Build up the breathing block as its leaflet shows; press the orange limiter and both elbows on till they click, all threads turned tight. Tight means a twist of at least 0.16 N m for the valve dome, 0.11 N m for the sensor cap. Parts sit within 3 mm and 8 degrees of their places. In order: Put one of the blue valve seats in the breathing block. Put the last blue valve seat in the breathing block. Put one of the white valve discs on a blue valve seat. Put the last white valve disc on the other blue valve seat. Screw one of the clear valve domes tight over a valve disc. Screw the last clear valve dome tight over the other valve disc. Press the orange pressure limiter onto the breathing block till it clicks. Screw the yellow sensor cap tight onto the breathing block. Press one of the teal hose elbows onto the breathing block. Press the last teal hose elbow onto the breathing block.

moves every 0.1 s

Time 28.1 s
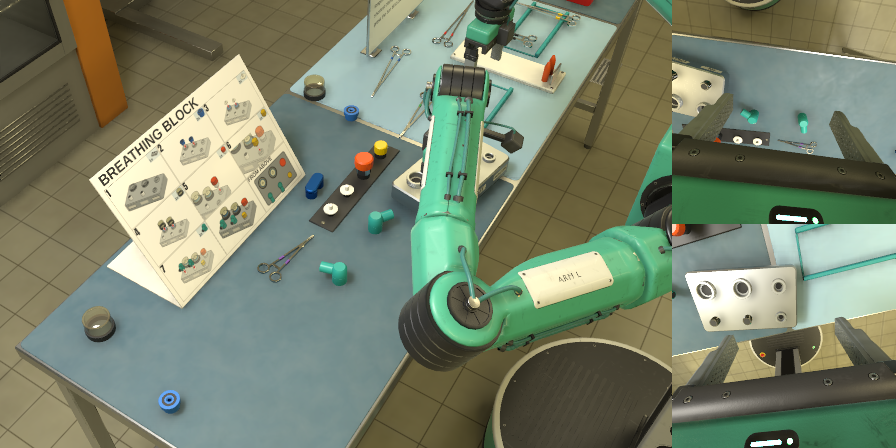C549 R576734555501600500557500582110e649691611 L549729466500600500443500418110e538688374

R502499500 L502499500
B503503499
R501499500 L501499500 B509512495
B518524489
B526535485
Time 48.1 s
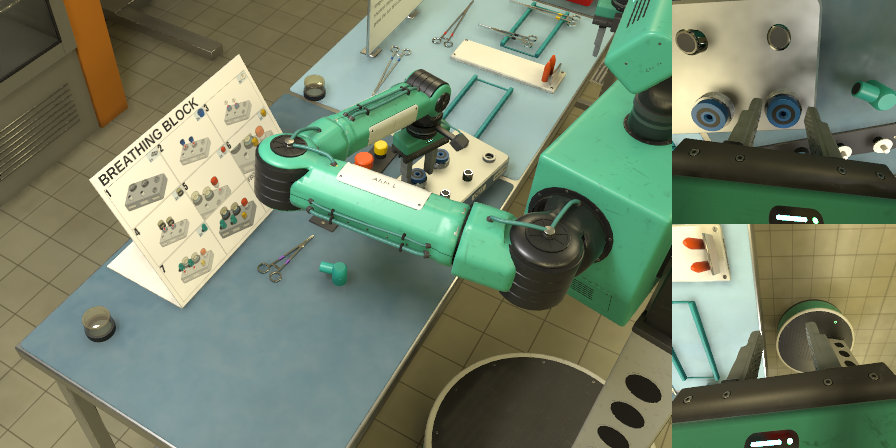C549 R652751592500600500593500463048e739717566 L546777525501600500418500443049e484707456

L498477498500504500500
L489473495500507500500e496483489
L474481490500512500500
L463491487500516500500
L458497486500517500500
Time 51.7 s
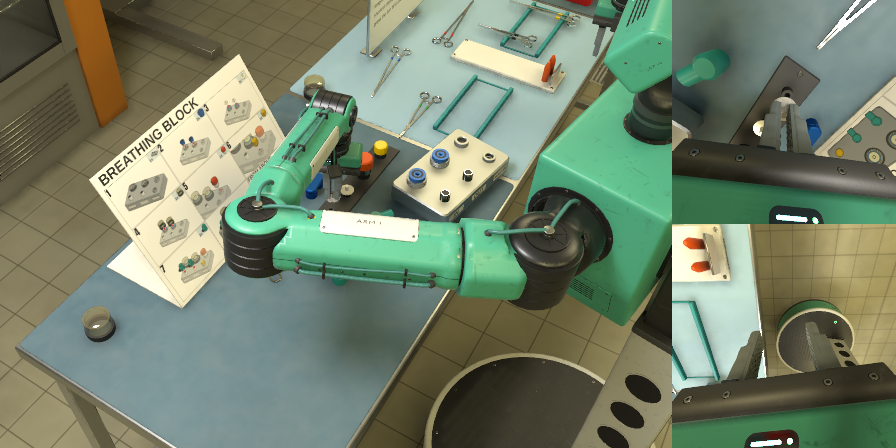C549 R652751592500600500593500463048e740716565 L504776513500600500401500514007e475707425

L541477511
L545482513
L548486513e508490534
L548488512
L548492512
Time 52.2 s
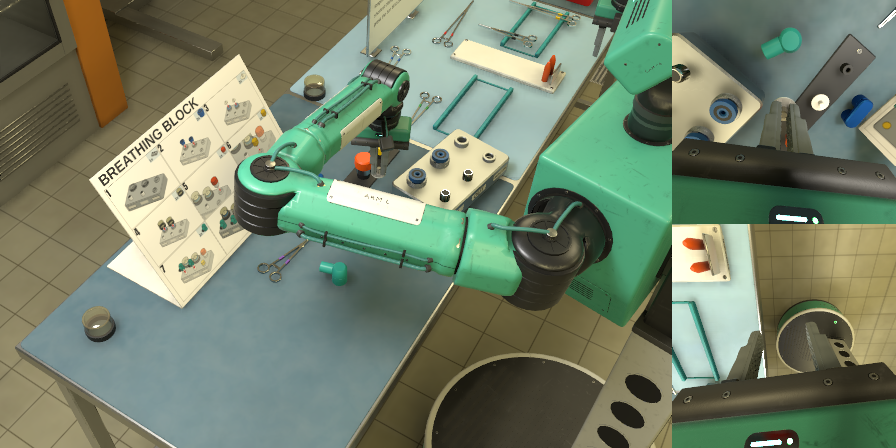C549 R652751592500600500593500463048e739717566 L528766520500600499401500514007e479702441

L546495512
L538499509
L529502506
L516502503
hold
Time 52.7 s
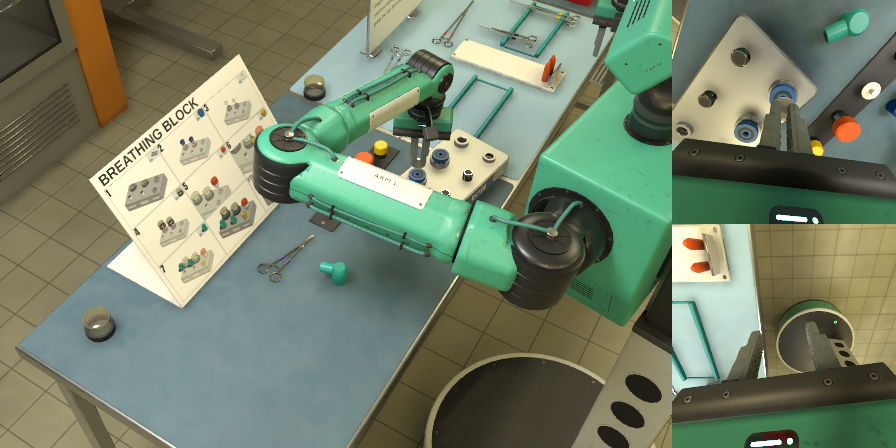C549 R653751592500600500593500463048e739717566 L545766525500600499401500514007e484702456

hold
hold
L500505499
L500511500e501504503
L500511500
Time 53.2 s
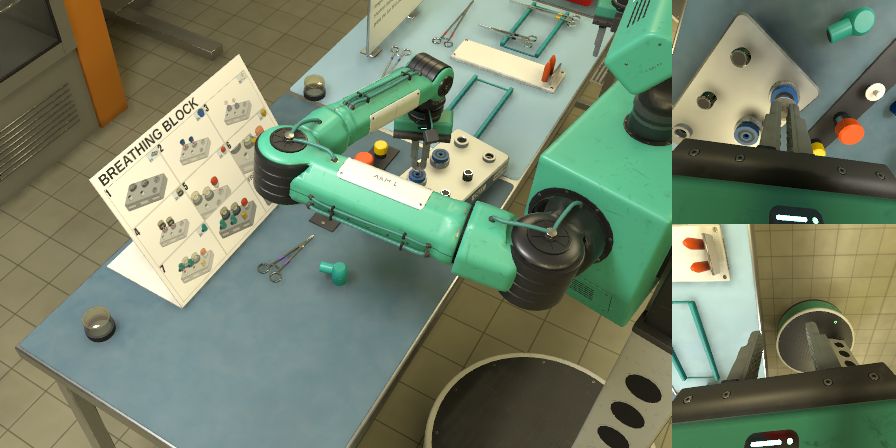C549 R652751592500600500593500463048e739717566 L546768525500600499401501514007e484703456

L500508499
L500507498501500500500
L500506498
L500506499
L500506499
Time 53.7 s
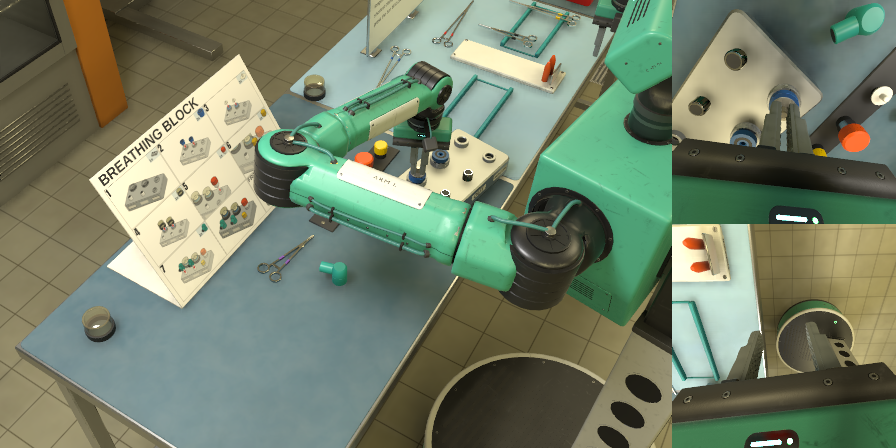C549 R652751592500600500593500463048e739716566 L546773525500600500401500514007e484705456

hold
hold
L500501498500500500515
hold
hold
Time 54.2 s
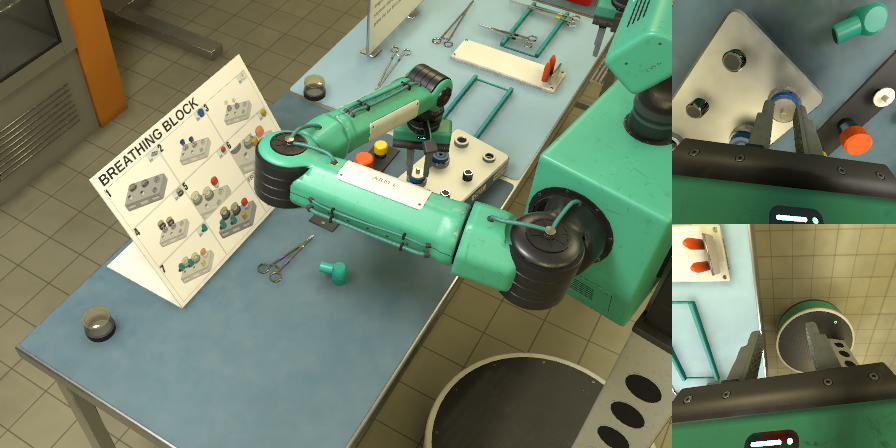C549 R652751592500600500593500463048e739716566 L546774525500600500401500514022e484706456

hold
L500497499500501500512
L499487499500502500500
L497476499500505500500
L486476499500513500500
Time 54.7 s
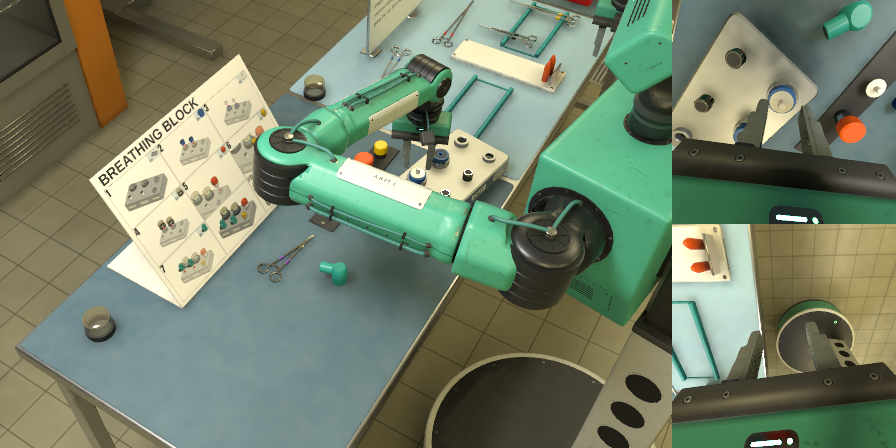C549 R652751592500600500593500463048e739716566 L545769525500600500402500518034e484703456

L473483499500520500500
L461491499500526500500
L455497499500528500500e491499476
L451500499500529500500
L452501499500530500500
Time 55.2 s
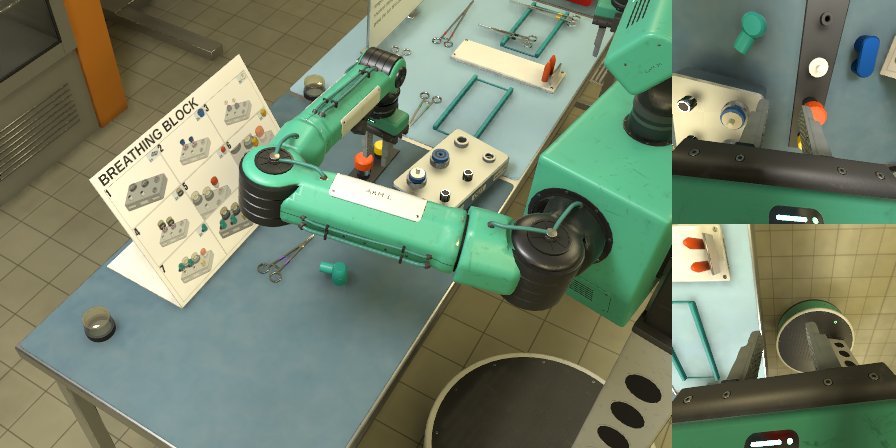C549 R652751592500600500593500463048e739717566 L522765526501600500424501565034e480702444

L460511499500529500500
L468523499500528501500
L480527499500523501500
L490524499501517500500
L496514499501510500500
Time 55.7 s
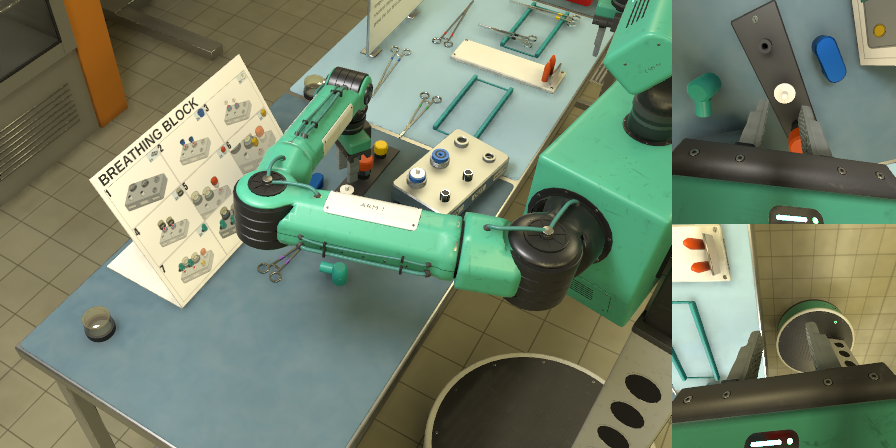C549 R652751592500600500593500463048e739717566 L509776526501600500458500591034e478709439

L499505498
hold
hold
L500508499e501502504
L501517499e501505504
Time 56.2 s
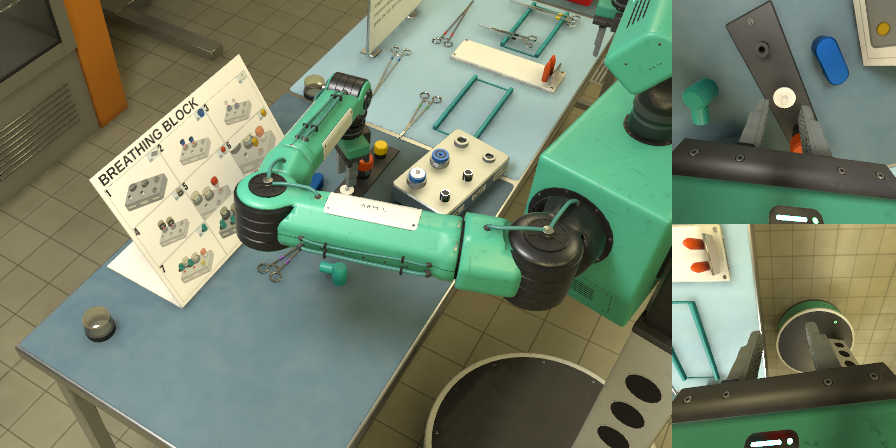C549 R652751592500600500593500463048e739717566 L509779526500600500459500591034e478710439

L501518499
L500513499
L500509499
L500506498
L500503498
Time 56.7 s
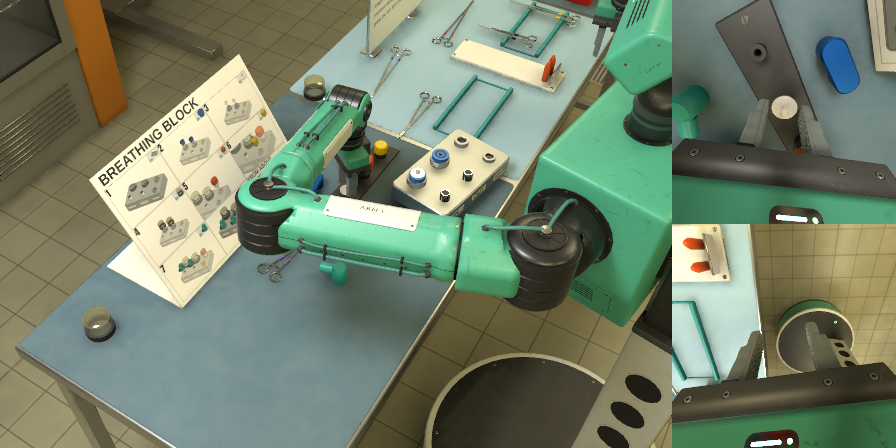C549 R652751592500600500593500463048e739717566 L509785526500600500459500591034e478713439

hold
hold
hold
L500499499500500500466
hold
hold
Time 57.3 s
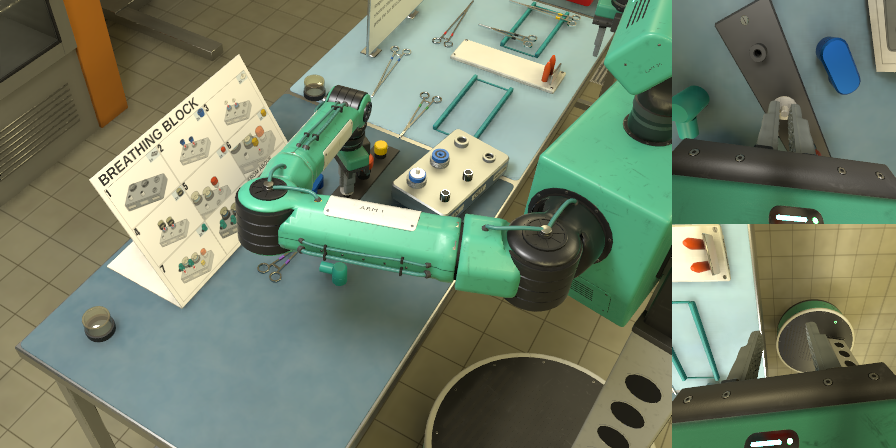C549 R652751592500600500593500463048e739717566 L509785526500600500459500591011e478714439

hold
hold
hold
L500490499
L501474499
L511465501
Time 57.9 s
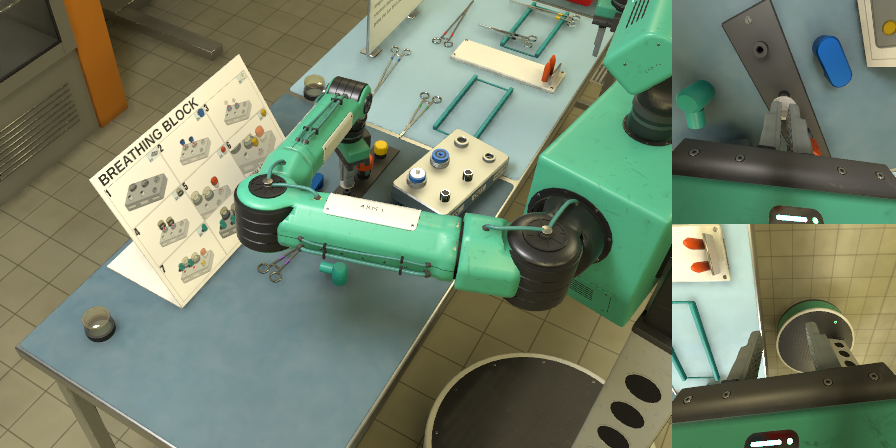C549 R652751592500600500593500463048e739717566 L510778526500600500459500591007e478711439

L529467506
L542474511e509486528
L550481514e512489534
L552486514e513492534
L552489513e516494536
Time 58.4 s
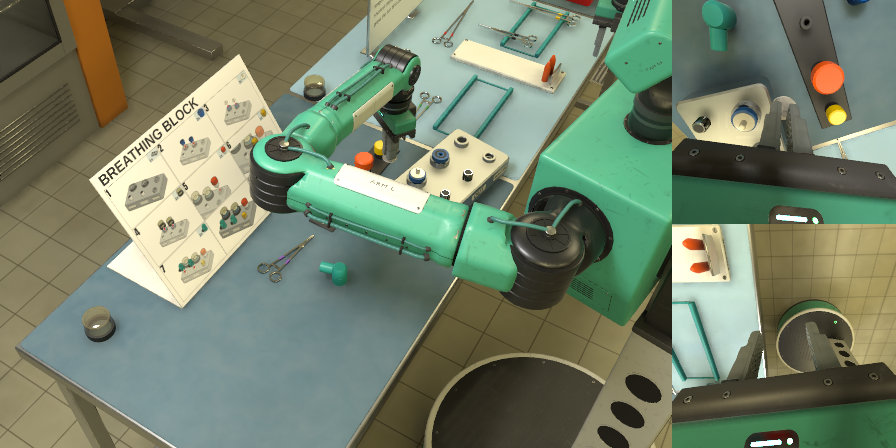C549 R653751592500600499593500463048e740716566 L534767533500600500459500591007e483705453

L552490513e519495538
L552494513e521497538
L546497512
L537501509
L525502505
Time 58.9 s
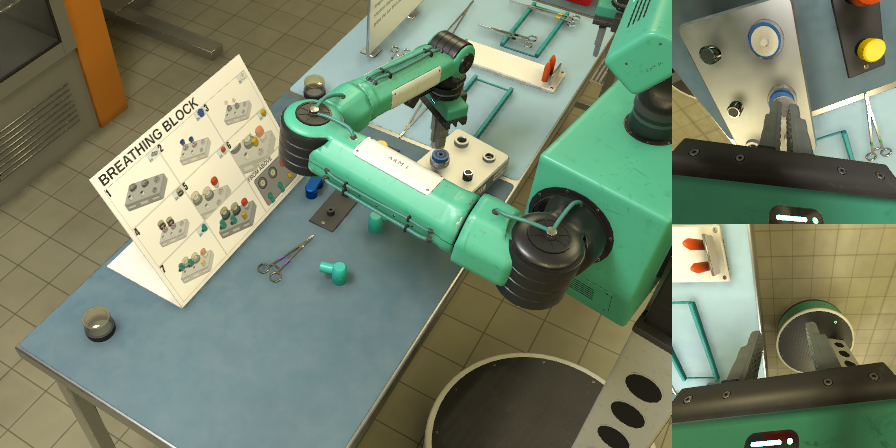C549 R653751592500600500593500463048e739717566 L557766539500600499459501591007e493703471

L511501501
hold
hold
hold
L500504500
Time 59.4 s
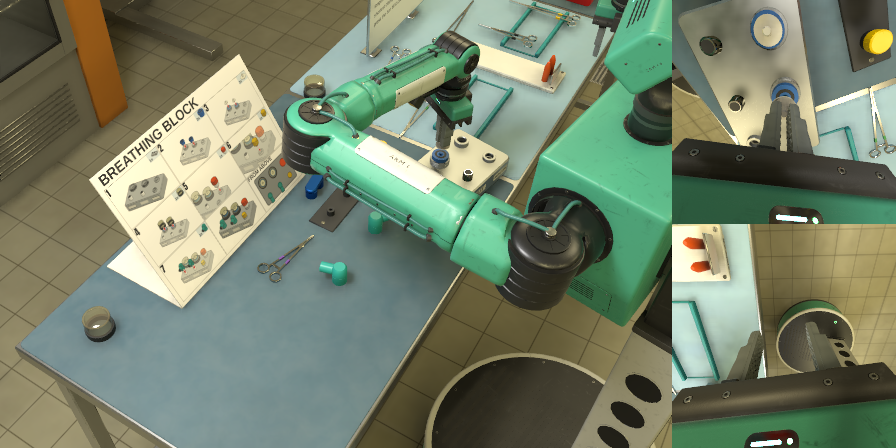C549 R652751592500600500593500463048e739717566 L559766540500600500459500591007e494704473

L499509500
L499510499
L499508499
L500506499
L500506498
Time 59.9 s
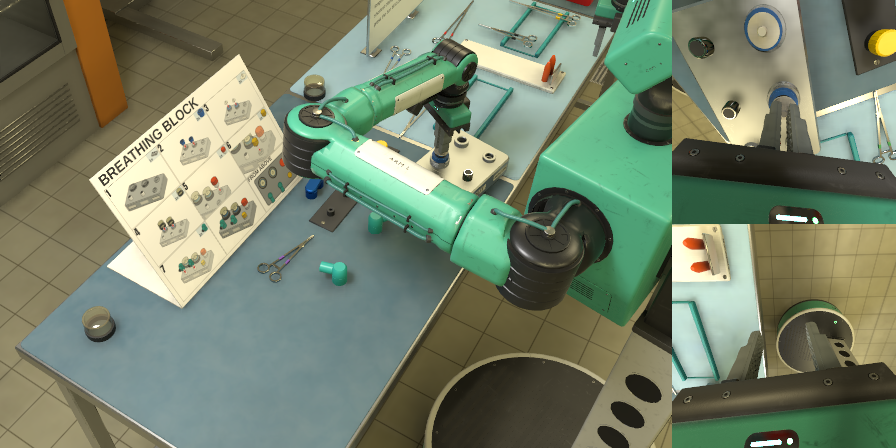C549 R652751592500600500593500463048e739717566 L559771541500600500459500591007e494706474

L500506498
L500506499
hold
hold
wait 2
L500502499501500500515
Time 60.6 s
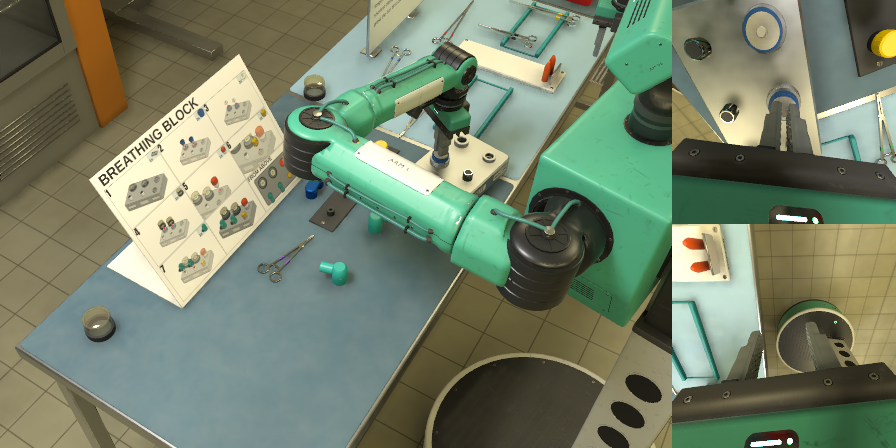C549 R652751592500600500593500463048e739717566 L559773540500600500459500591007e494708474

hold
hold
hold
L498491496500498500540
L494479492500495500540e496485493
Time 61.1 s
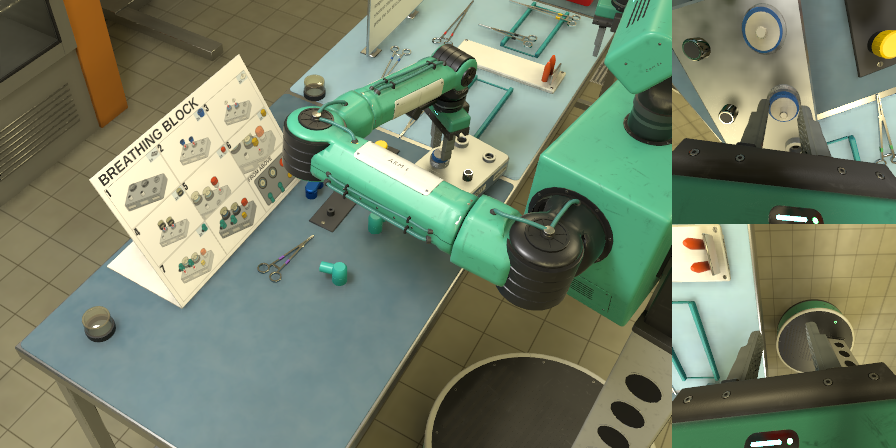C549 R652751592500600499593500463048e739717566 L559772540500600500458500591044e494707473

L484478483500490500533
L470487472500484500500
L460495464500480500500
L457498461500478500500
L458499461500478500500e479498450
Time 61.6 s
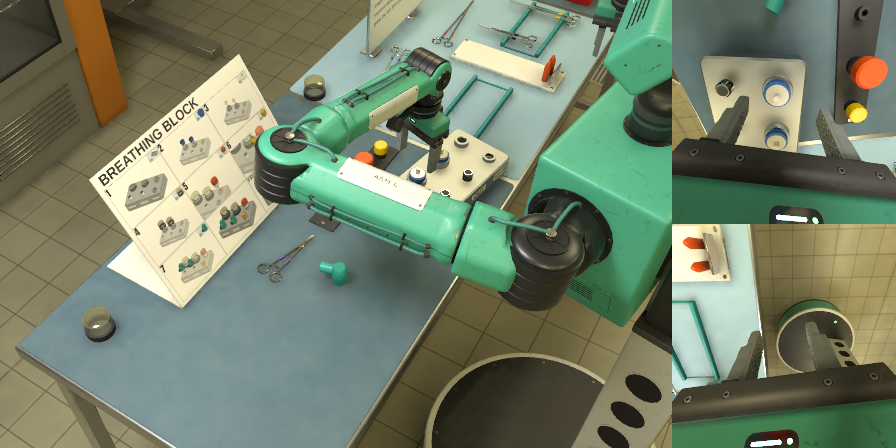C549 R652751592500600500593500463048e739717566 L545766528500600501436500577077e483703454

L459500462500478500500e482496448
L459500462499479500500
L459500461499479500500
L458499461500478500500
L458499461500478500500
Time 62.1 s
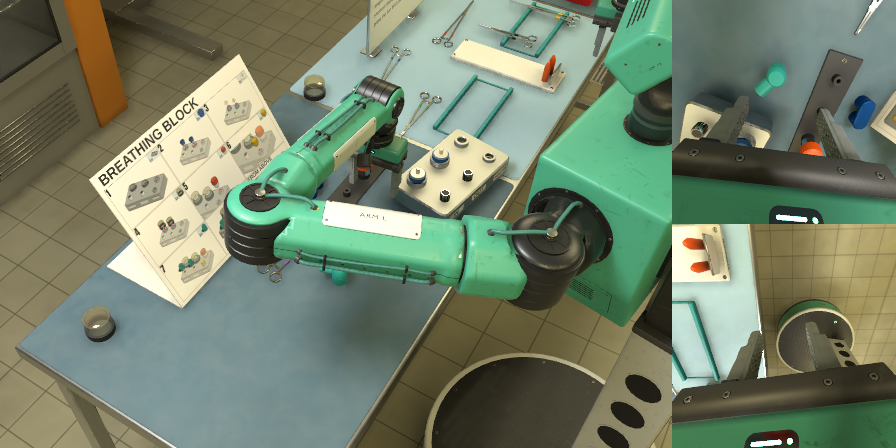C549 R652751592500600499593500463048e739717566 L520766505500600501408500540077e475703423

L459500461499479500500e499499448
L459500462499479500500
L459499462500479500500
L459499462500478500500
L459499462500478501500
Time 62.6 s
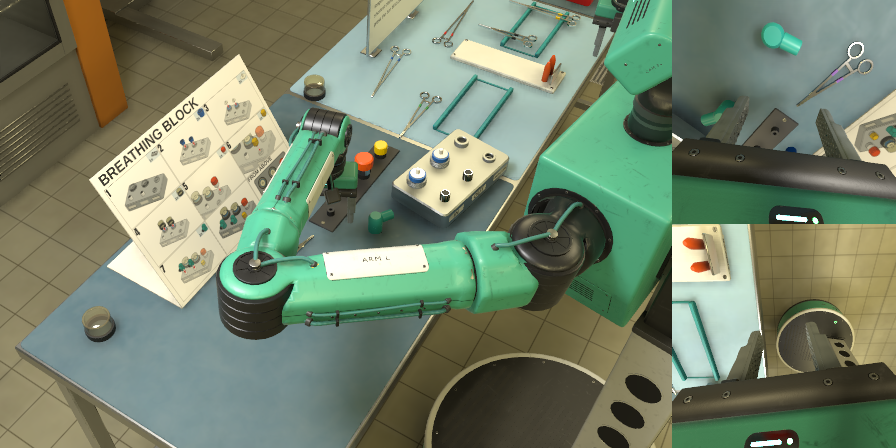C549 R652751592500600500593500463048e739717566 L497766485501600501400501501077e477705394

L458500461499479501500e511503458
L458500461499479500500e513500459
Re500500501 L459499462500479500500
L460499462500478500500
L459499462500479501500
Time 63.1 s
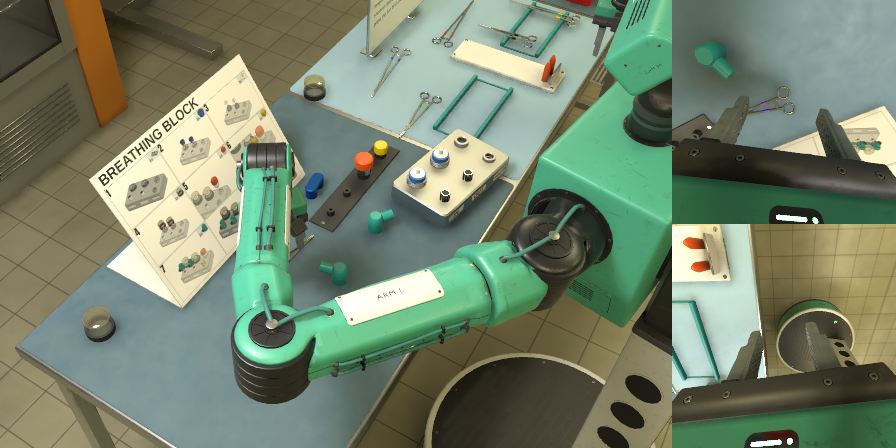C549 R652751592500600500593500463048e739717566 L474766465501600501408501461077e485705372

L459501462499479501500
L459500463499479500500
L458499465500478500500
L455499467500478501500
L453500473499479501500
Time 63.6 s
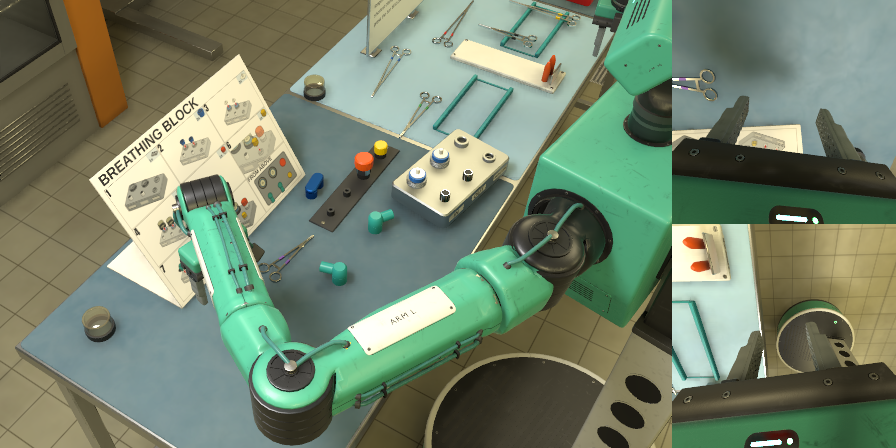C549 R652751592500600500593500463048e739717566 L451767446501600501431501427077e491708361

L450500479499479501500
L448500488500482501500e491496516
L448500495500487501500
L448500500500492501500
L447501503
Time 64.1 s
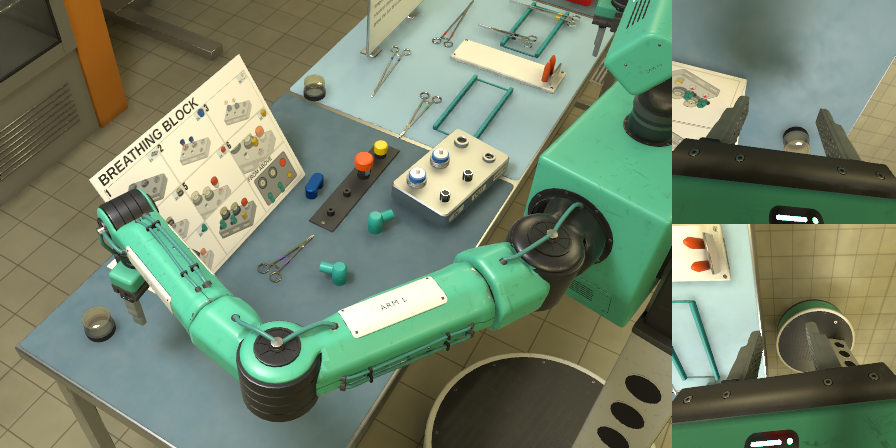C549 R652751592500600500593500463048e739716566 L422767439501600500455501411077e485707370

L447503505
L448506505
L455510505
L466514505
L479512503
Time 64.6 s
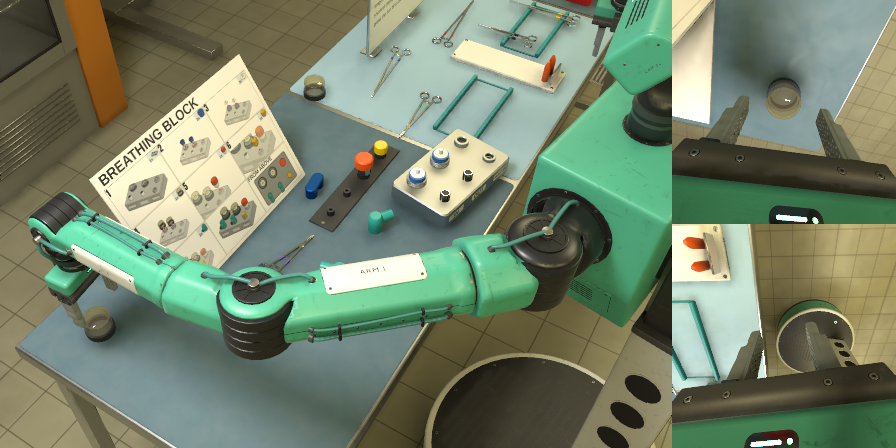C549 R652751592500600500593500463048e739716566 L397772441501600501456501410077e477710394

L491505502
hold
hold
hold
L501500500
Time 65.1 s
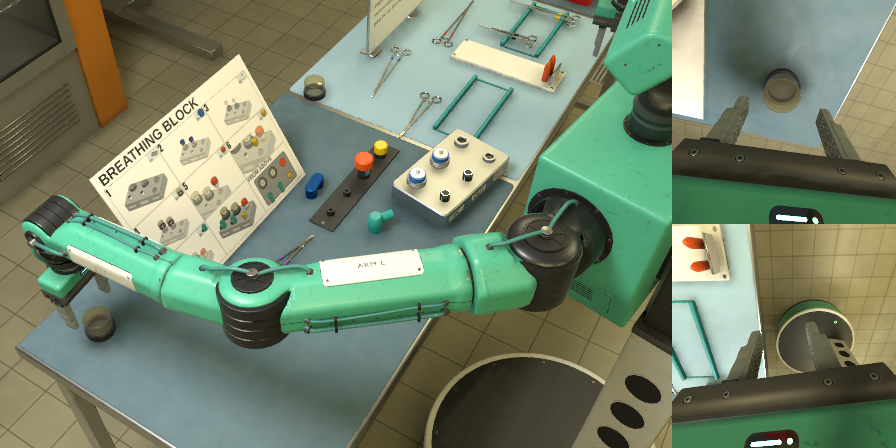C549 R652751592500600500593500463048e740716566 L394774442500600500455500410077e476711397

hold
Re499500502 L501500501e499497505
hold
L501498501
hold
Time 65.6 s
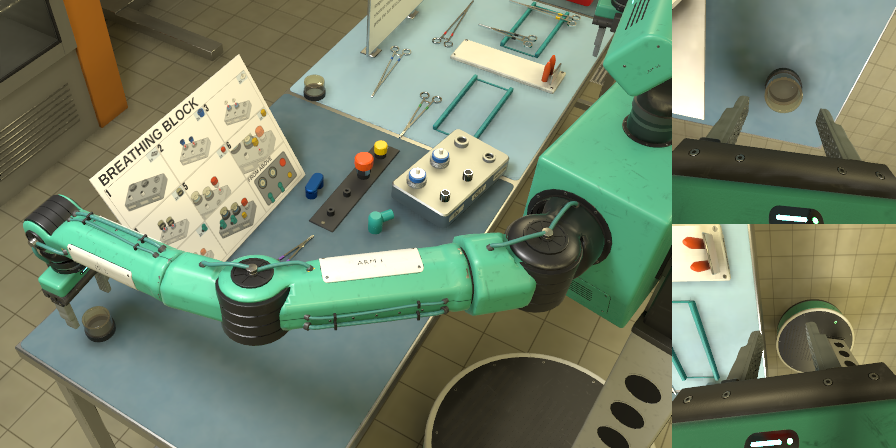C549 R652751592500600500593500463048e740717566 L394774442500600500455500411077e476710398

hold
L503510499
L504520499
L502521499
L501518500500500500500
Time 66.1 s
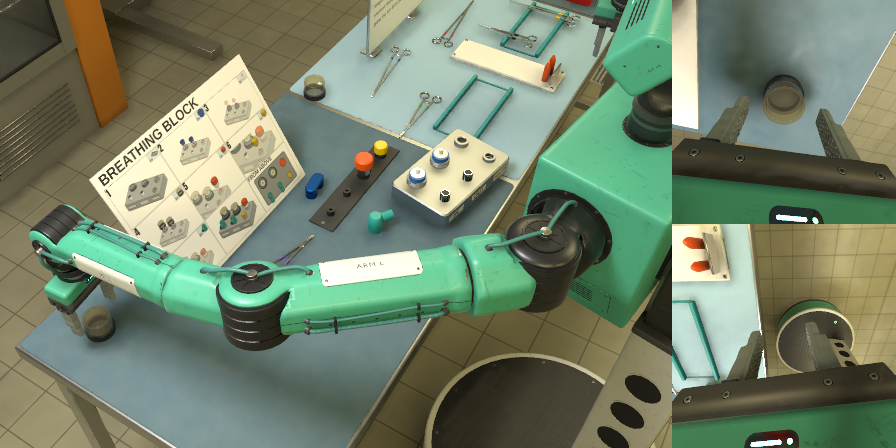C549 R652751592500600500593500463048e740717566 L395781442500600500455500411077e476713398

L501515500
L501513499
L501509499
L501507499
L501503500
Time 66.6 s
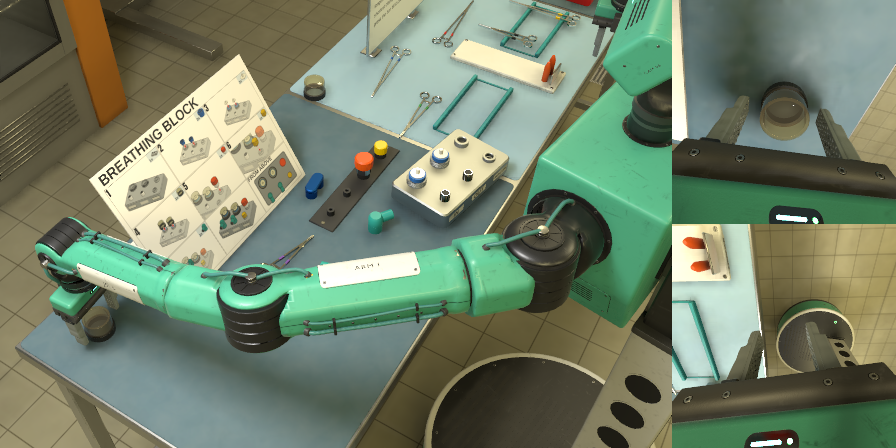C549 R652751592500600500593500463048e740717566 L395788442500600500455500411077e476717399

hold
hold
L501499499
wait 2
L501498499
L501498498
hold
